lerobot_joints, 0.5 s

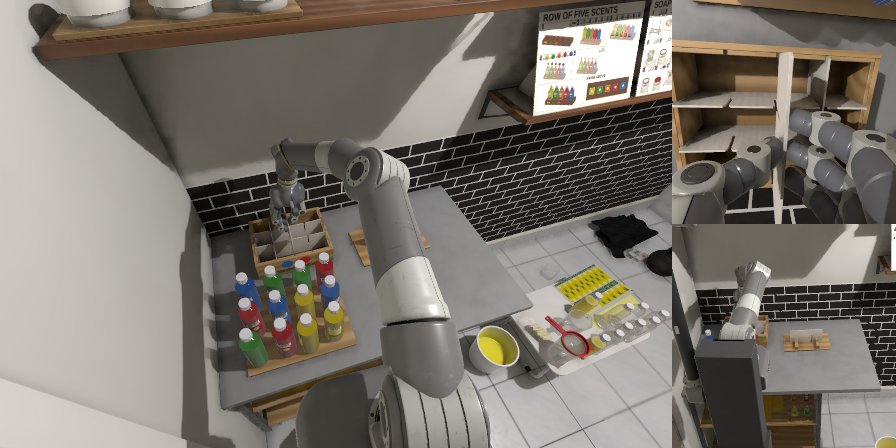R joints 9 73 40 58 -56 69 -88, 767 143 193, 0 12 -99, -6 99 12, 0, tips 0 -11 175, 30 9 178, 0 9 177, -30 9 178. Torso joints 962. Base. Camera 16 139 1028, 63 -15 -76, -23 -97 0
{"j1.pos": 9.5, "j2.pos": 73.5, "j3.pos": 39.7, "j4.pos": 57.9, "j5.pos": -55.7, "j6.pos": 69.1, "j7.pos": -87.9, "grip.pos": 0, "thumb_x.pos": 0.0, "thumb_y.pos": -10.9, "thumb_z.pos": 175.1, "index_x.pos": 30.3, "index_y.pos": 9.4, "index_z.pos": 177.6, "middle_x.pos": 0.0, "middle_y.pos": 9.3, "middle_z.pos": 177.5, "ring_x.pos": -30.3, "ring_y.pos": 9.0, "ring_z.pos": 177.7, "t1.pos": 962.3, "forward.pos": 0.0, "left.pos": 0.0, "turn_left.pos": 0.0}

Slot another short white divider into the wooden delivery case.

{"j1.pos": 8.9, "j2.pos": 74.6, "j3.pos": 39.2, "j4.pos": 56.9, "j5.pos": -56.0, "j6.pos": 68.9, "j7.pos": -88.3, "grip.pos": 0, "thumb_x.pos": 0.0, "thumb_y.pos": 11.3, "thumb_z.pos": 162.6, "index_x.pos": 30.3, "index_y.pos": -3.0, "index_z.pos": 172.0, "middle_x.pos": 0.0, "middle_y.pos": -2.2, "middle_z.pos": 172.7, "ring_x.pos": -30.3, "ring_y.pos": -3.7, "ring_z.pos": 172.0, "t1.pos": 962.4, "forward.pos": 0.2, "left.pos": 0.0, "turn_left.pos": 0.0}
